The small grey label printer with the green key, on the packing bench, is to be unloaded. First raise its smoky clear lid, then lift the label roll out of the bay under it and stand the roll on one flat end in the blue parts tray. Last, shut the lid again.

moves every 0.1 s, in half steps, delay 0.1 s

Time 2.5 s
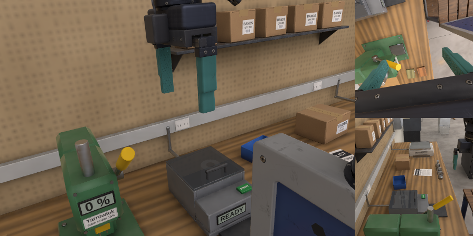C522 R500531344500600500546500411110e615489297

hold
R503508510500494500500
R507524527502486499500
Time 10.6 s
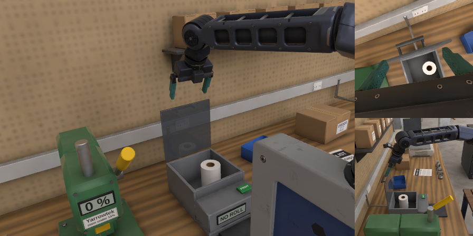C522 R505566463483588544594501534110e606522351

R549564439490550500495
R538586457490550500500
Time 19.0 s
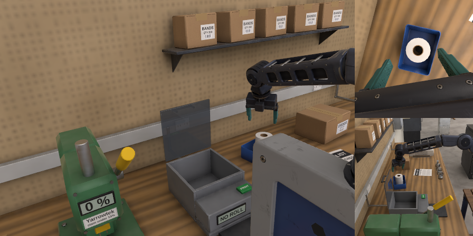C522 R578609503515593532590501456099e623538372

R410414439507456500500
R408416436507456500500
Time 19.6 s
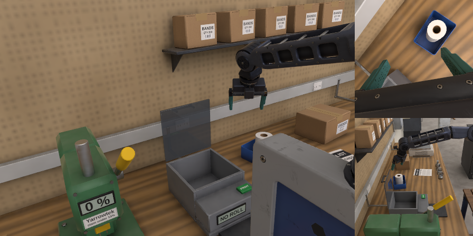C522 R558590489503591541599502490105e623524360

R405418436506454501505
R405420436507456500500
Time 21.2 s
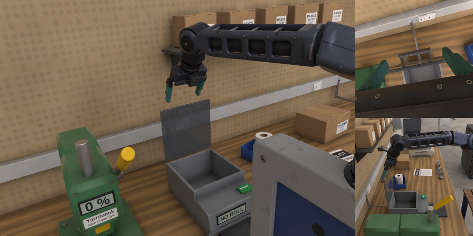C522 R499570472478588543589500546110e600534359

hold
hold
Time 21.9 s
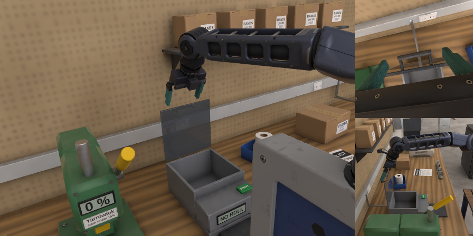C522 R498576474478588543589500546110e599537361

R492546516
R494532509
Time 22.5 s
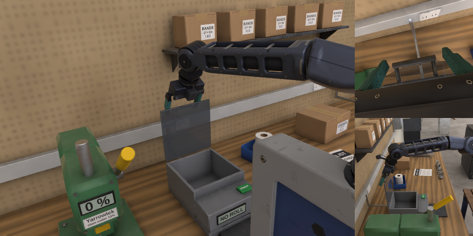C522 R497583477478588543589500546110e598539362

R500500500500500500460
R500500500500500500460
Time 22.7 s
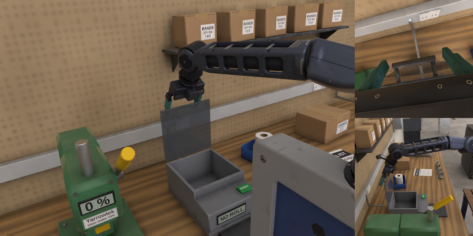C522 R497583477478588543589500546093e598539362

R501500502500500500490
R501500502500500500490
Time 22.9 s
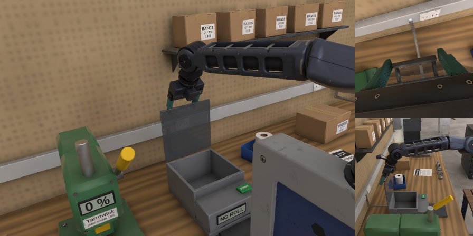C522 R497583477478588543589500546092e598539362

R503500498500500500490
R513498480499500498500
R525496457495500496500
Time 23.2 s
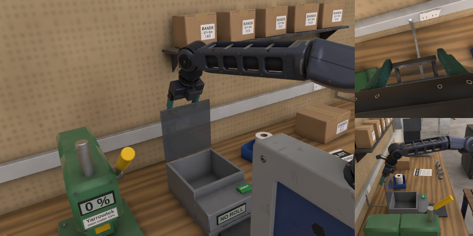C522 R497583476478588543589500546092e598538362

R538500427491500494500e556430468
R548506407488500494500
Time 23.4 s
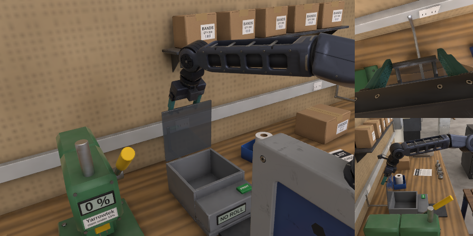C522 R500583471478589541589500546092e602533360

R554518395487500492500
R558532393487500492500
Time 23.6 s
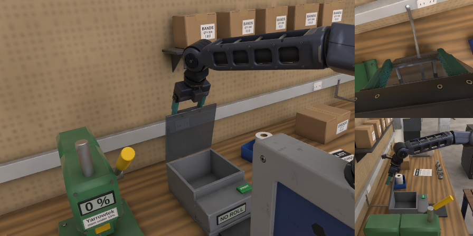C522 R504583463480590539589500546092e608526356

R556546394486500491500
R554558398484500492500
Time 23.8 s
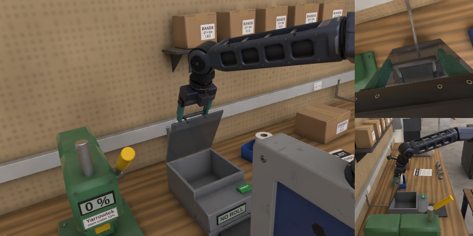C522 R507585457481591536589500546092e611522354

R550570406484500492500
R547582413486500491500
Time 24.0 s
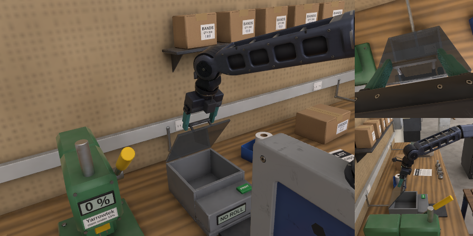C522 R512591447483593532589500546092e617515348

R542592422486500491500
R538600430486500491500
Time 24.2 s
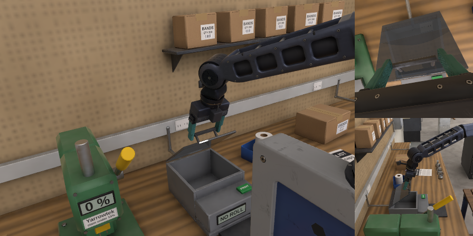C522 R516598440485595528589500546092e619512346

R532602442487500492500
R525598457488500494500
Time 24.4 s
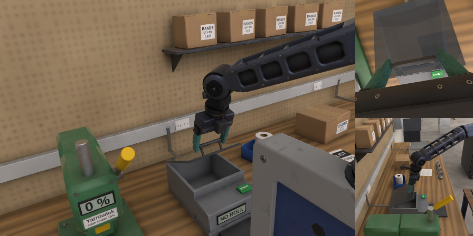C522 R519606434487596525589500546092e620512346

R517582470491500494500
R513566480492500496500
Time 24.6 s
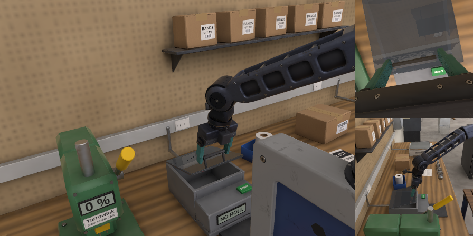C522 R520611432488597522589500546092e620512346

R509554488494500495500
R507546492495500496500
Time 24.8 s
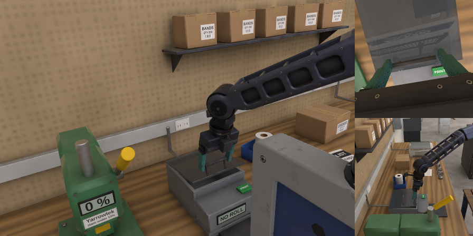C522 R521618430489597520589500546092e620513348

R505530496
hold
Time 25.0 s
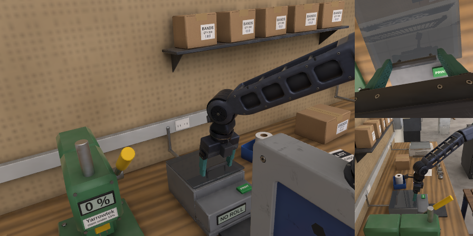C522 R521621429490598519589500546092e619514349

R503506500499500498500
hold
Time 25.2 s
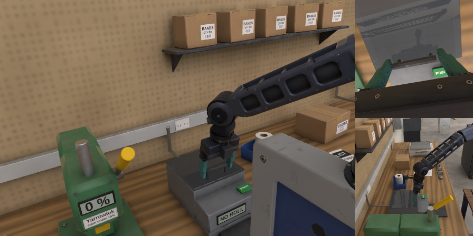C522 R521621429490598518589501546092e619514349

hold
R503504500499500498518
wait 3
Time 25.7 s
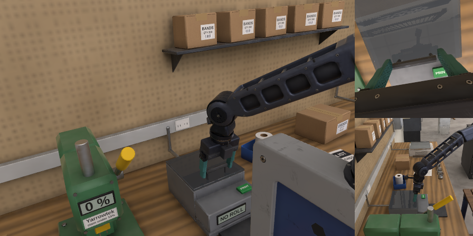C522 R521621429490598518589501546092e619514349

hold
hold
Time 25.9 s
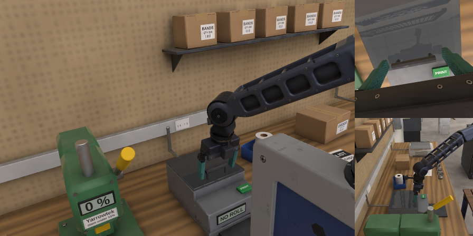C522 R522622429490598518589500546110e619515349

R500494500
R502474496
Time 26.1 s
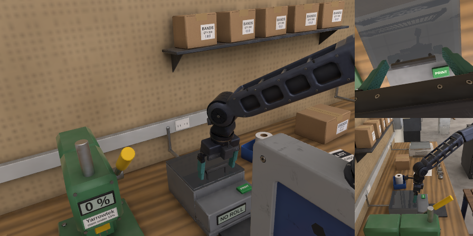C522 R522622429490598518589500546110e619515349

R503446490e517480483
R507412485e523468471
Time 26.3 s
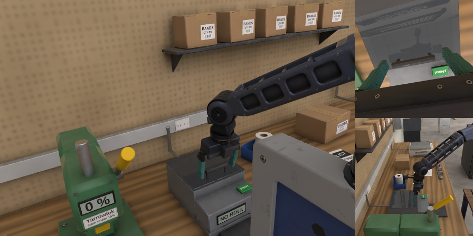C522 R522618429491598518589500546110e620513348

R509392481e526462461
R509396481e523464461
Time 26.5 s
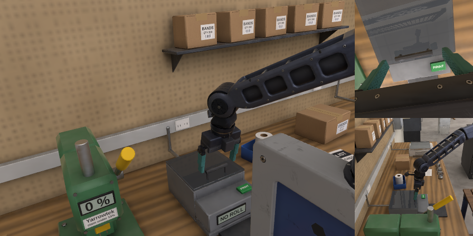C522 R523610427490598518589500546110e622510345

R508416484
R504448489
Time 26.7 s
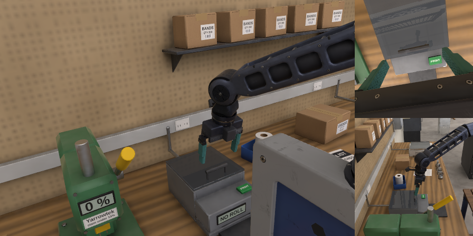C522 R523604426490598518589500546110e623509343

hold
hold
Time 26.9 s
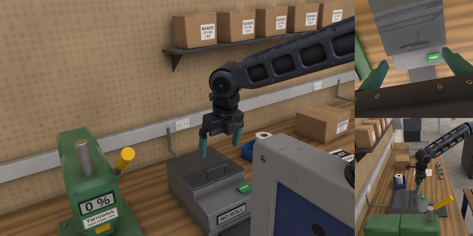C522 R524599425490598518589500546110e624507341

hold
hold
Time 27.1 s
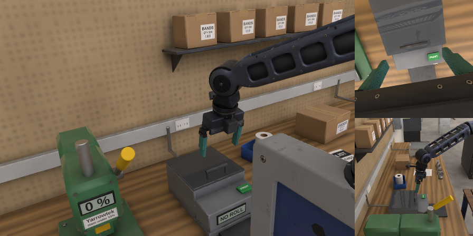C522 R524599425490598518589500546110e624507341

hold
hold
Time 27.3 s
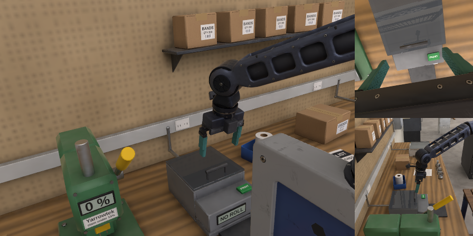C522 R524599425490598518589500546110e624507341

hold
hold
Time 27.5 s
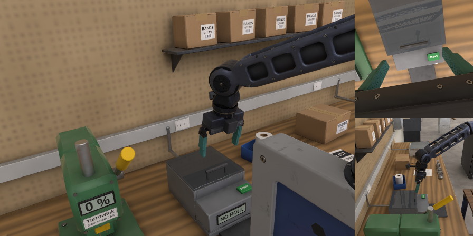C522 R524599425490598518589500546110e624507341

hold
hold
